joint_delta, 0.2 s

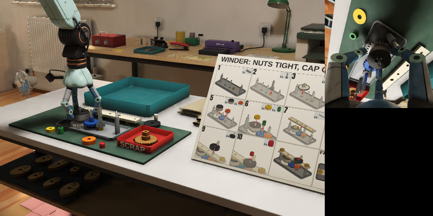R joints -5 38 101 0 34 5, 489 47 59, 0 1 -100, 100 0 0, 64, tips 0 -40 146, 35 20 146, -34 20 146. Torso joints 276. Base. Camera -369 -826 460, 80 52 -31, 54 -84 -1

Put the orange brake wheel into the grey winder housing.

R500499500500501500502t500499500i501501500m498501500
